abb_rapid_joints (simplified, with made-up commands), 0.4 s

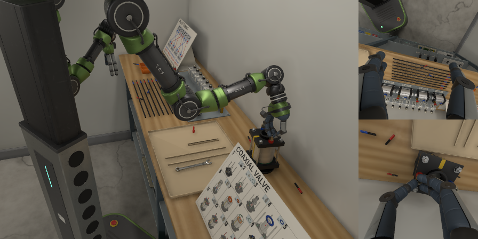R joints 35 23 84 -37 -95 -111, 483 -580 1068, 1 2 -100, 36 93 2, 0, tips 0 -10 146, 12 7 146, -12 9 147. L joints 7 -6 130 -34 -99 -135, 414 321 1122, 0 0 -100, 42 91 0, 126, tips 0 75 145, 12 -74 147, -12 -74 147. Torso joints 817. Base. Camera -518 -900 1780, 65 52 -55, 63 -78 1
T_ROB_R: MoveAbsJ [35.2,22.8,84.5,-37.2,-94.6,-111.4], v10, fine, tool0;
T_ROB_R: g_MoveTo 0.3;
T_ROB_R: Set_thumb [0.0,-9.6,145.7];
T_ROB_R: Set_index [11.5,6.6,145.6];
T_ROB_R: Set_middle [-11.5,9.1,146.6];
T_ROB_L: MoveAbsJ [6.7,-5.6,130.3,-33.6,-99.0,-134.8], v10, fine, tool0;
T_ROB_L: g_MoveTo 126.1;
T_ROB_L: Set_thumb [0.0,75.2,145.4];
T_ROB_L: Set_index [11.5,-74.1,146.5];
T_ROB_L: Set_middle [-11.5,-74.1,146.5];
Set_torso [817.0];
Set_base [0.0,0.0,0.0];

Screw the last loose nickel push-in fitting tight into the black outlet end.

T_ROB_R: MoveAbsJ [36.0,19.9,90.5,-31.7,-85.8,-128.9], v60, fine, tool0;
T_ROB_R: g_MoveTo 0.0;
T_ROB_R: Set_thumb [0.0,-9.2,144.6];
T_ROB_R: Set_index [11.5,8.6,147.0];
T_ROB_R: Set_middle [-11.5,7.1,146.0];
T_ROB_L: MoveAbsJ [6.8,-5.7,130.6,-33.5,-99.1,-134.9], v10, fine, tool0;
Set_base [0.1,-0.2,0.0];
